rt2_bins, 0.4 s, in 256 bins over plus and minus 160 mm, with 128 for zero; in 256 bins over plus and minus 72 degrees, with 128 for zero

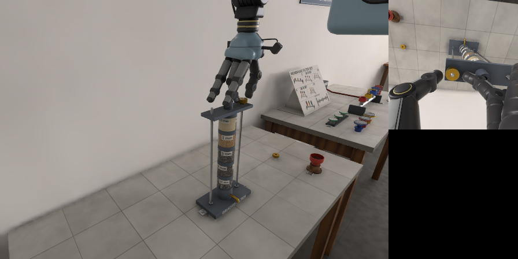R 604 -124 381, 0 0 -100, -21 98 0, 39, tips 0 -33 176, 30 116 164, 0 29 178, -30 114 166. Base. Camera 107 344 568, 79 -46 -42, -51 -86 -2

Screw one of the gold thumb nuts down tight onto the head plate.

0 128 127 128 128 128 196 191 128 128 128 128 130 126 128 128 128 128 129 127 128 128 128
